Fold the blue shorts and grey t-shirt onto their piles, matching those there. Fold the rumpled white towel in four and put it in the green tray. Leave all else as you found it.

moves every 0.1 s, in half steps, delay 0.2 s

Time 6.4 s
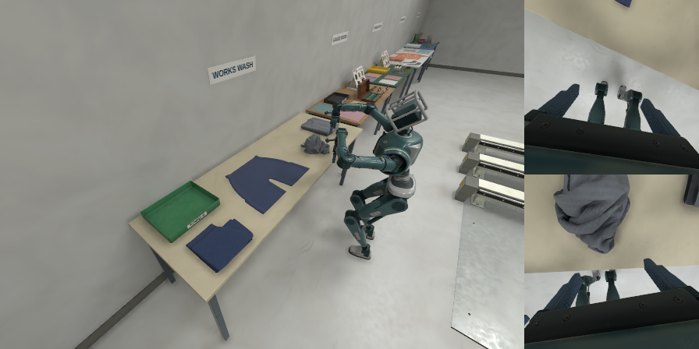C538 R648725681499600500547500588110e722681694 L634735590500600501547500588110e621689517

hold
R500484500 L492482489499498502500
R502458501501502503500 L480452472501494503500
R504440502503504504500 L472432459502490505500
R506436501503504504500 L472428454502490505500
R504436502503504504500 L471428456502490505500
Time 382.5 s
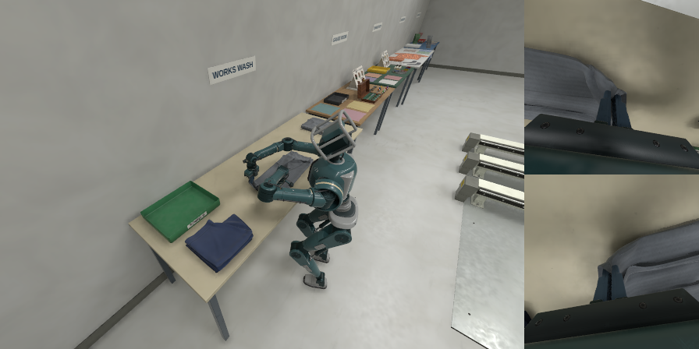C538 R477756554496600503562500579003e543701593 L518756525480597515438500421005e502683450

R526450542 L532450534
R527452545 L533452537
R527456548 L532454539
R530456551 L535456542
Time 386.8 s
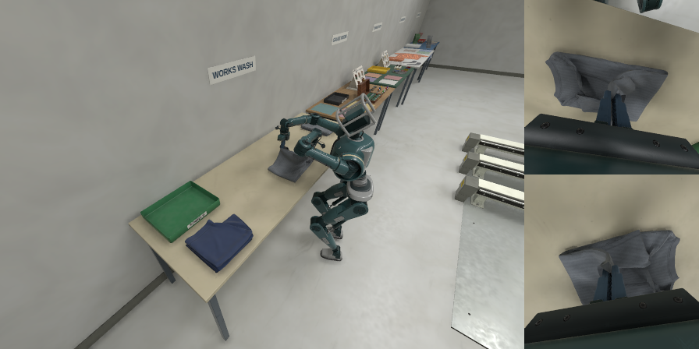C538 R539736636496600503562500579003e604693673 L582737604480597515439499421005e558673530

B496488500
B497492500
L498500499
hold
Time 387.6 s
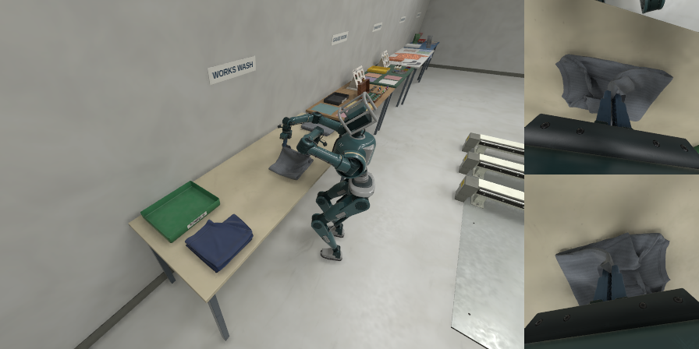C538 R542736640496600503562500579003e607693678 L585737609480597515439500421005e561673535

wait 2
R514512521496500504500 L512512520497500501500
R528522541492500507500 L526522538495500502500
R535530554487500509500 L532530548492500503500
R534530548487500509500 L531530545492498503500
R533534546489500508500 L528532541493498501500
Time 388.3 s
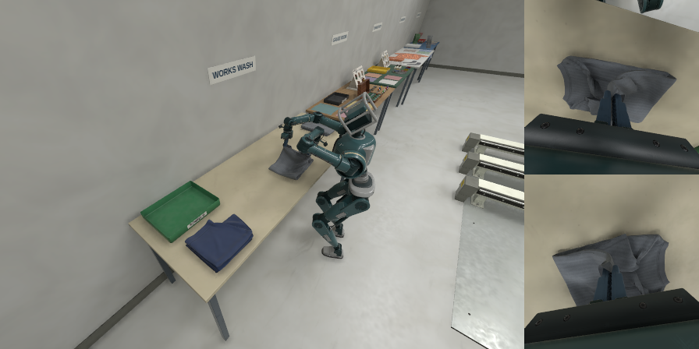C538 R545739644493600501562504579003e612695683 L588739612479597513439498421005e563674541

R531536545489498508500 L527534543495500502500
R529538544489498508500 L527536540495500502500
R528538541489500508500 L528538539495500502500
R527540540489500508500 L526538538493500501500
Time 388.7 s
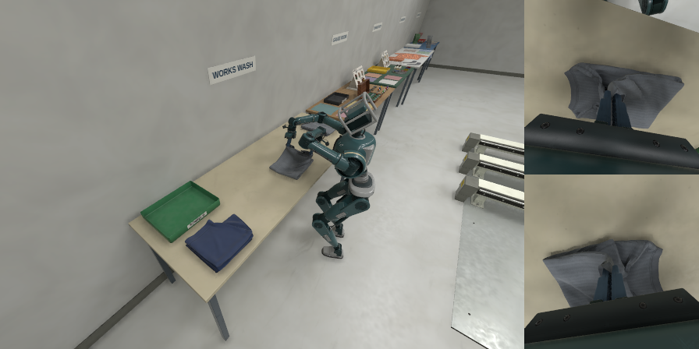C538 R552746655487599492561515578003e625700694 L594746622478597507439492421005e567677556

R525542539489500508500 L526540538493498501500
R526548538489500508500 L524544537495498502500
R525548535489500508500 L523542534495500502500
R519536525493500505500 L517532524
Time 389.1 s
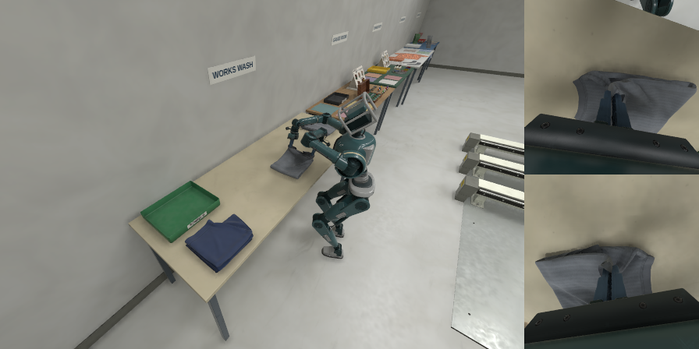C538 R557754663481597484559524577003e637706701 L600754630477597502440488421005e574682568

R510524516496500503500 L511522514497500501500
R506518510496498503500 L506516510e503536513
R506518510 L506516510e492568507
R506516510496500503500e508502502 L512516513499502502500e491620504
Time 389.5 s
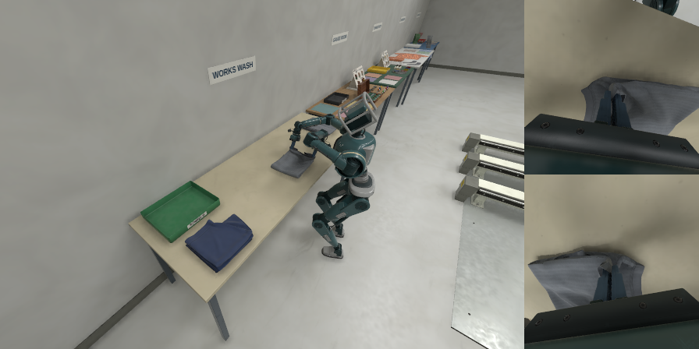C538 R561763669477595479558531576003e646710704 L603762635476597498441484421005e579689575

R506516510 L506514510497500501500e505664503
R506512510 L501512503497496501500e514638498
R503506504499500502500 L495508497497494501500e511566496
hold
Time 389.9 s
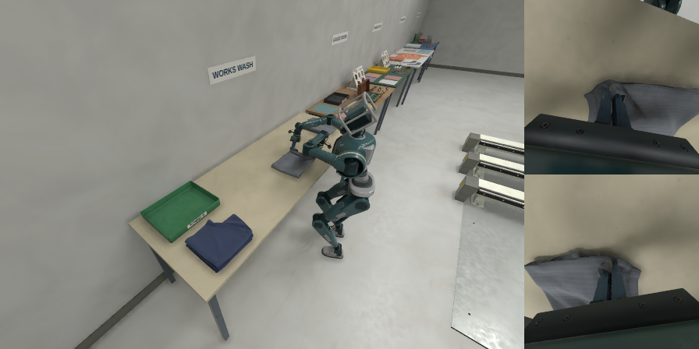C538 R563766671475594477557533575003e649710704 L605765638477597497441484421005e579716576

R500500500 L500500500
hold
hold
hold
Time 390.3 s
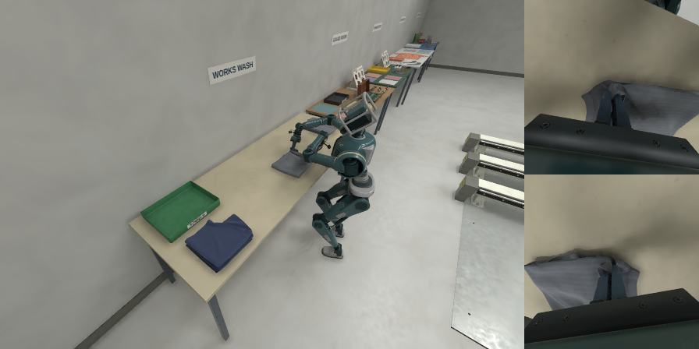C538 R563767672475594476557534575003e649710704 L604765638476597496442483420005e579718576

hold
hold
R500500500500500500517 L500500500500500500515
hold
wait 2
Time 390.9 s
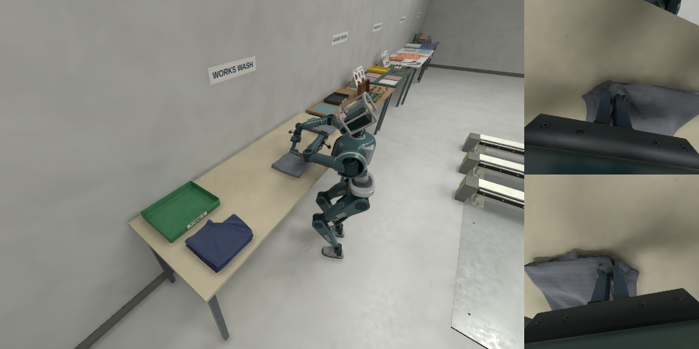C538 R563767672475594477557534575013e649710704 L604765638476597496442483420011e579718576

hold
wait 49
R505468507
R511442514
R508452511
